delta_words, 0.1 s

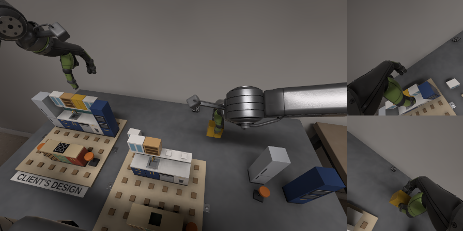R 147 401 325, 0 100 1, 21 -1 98, 25, tips 15 27 124, 23 67 125, 7 67 125, -10 43 56, -22 42 51. L -297 280 432, 1 100 -1, -19 0 -98, 74, tips 15 -2 124, 24 -91 126, 7 -91 126, -10 -40 66, -21 -39 60. Base. Head 12 47. Camera 576, 0 73 68, 100 0 0

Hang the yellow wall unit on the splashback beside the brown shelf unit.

R left 45 up 14 near 26 tipaway 0 close 15t502514496i499492498m499492497r500500500l500500500 L right 0 close 1t500499500i500500500m500501500r500500500l500500500
